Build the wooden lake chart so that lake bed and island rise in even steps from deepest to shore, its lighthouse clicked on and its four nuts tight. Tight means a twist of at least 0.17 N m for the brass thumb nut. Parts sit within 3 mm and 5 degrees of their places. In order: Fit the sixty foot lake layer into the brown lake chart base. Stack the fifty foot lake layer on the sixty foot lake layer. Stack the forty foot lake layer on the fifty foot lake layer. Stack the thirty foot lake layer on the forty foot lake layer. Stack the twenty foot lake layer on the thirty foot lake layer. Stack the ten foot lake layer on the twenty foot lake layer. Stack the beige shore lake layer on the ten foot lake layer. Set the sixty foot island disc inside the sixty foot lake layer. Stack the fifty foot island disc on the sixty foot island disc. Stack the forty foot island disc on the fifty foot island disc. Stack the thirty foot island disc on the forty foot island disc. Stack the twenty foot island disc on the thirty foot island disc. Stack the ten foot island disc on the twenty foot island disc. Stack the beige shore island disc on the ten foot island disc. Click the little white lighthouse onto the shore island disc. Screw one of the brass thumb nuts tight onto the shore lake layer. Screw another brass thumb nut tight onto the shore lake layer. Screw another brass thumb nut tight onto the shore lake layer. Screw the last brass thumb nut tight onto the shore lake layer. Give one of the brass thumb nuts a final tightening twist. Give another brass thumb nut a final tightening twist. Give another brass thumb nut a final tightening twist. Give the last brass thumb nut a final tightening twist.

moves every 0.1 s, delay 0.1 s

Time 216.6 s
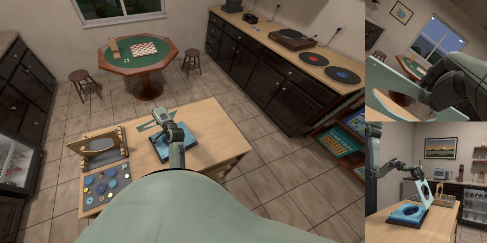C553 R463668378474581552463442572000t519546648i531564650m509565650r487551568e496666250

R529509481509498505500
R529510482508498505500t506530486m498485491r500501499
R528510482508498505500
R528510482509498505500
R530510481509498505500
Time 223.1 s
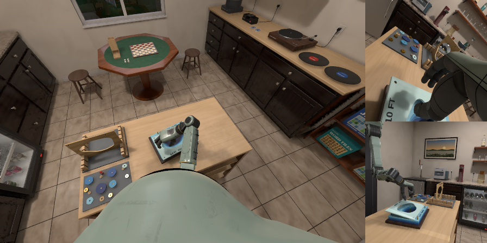C553 R469707353479598498404479481049t519522649i531590650m508590650r487548580e501660277

R478512505495481488500
R479512505495482489500
R484510504496487492500
R490506502498492495500
R496502501500496498500
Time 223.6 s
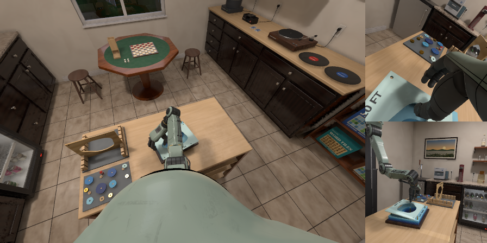C553 R460713355501599486412494453049t519522649i531590650m508590650r487548580e493651296

R499500500
R500500500500500500500
R500500500
hold
hold
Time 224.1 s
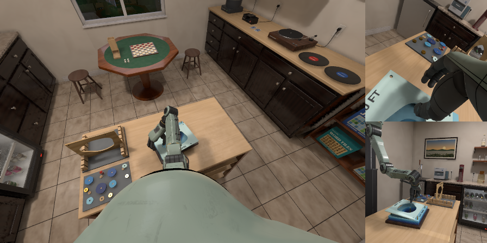C553 R459714355503599486413495451049t519522649i531590650m508590650r487548580e491649298

R499502501
R499504502
R498507502
R498510502
R499510500
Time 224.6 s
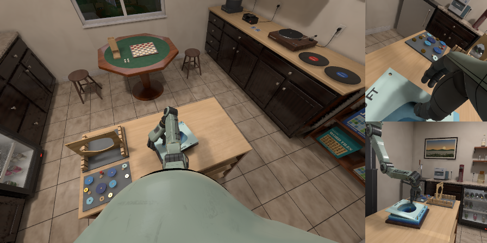C553 R459716356502599486413495451049t519522649i531590650m508590650r487548580e491649299

R500509499
R500507499
R500505499
hold
hold
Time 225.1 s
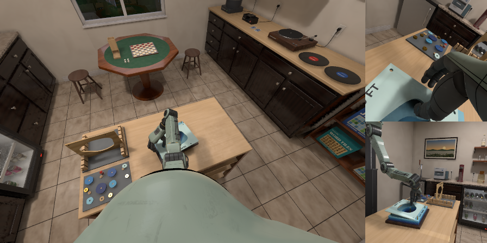C553 R459720356502599486413495451049t519522649i531590650m508590650r487548580e491648300

hold
R501500500501501500500t500505500i500496500m500496500
Rt500507500i500495500m500494500
R501501500i500495500
Rt500501500i500495500m500494500
Ri500495500m500494500
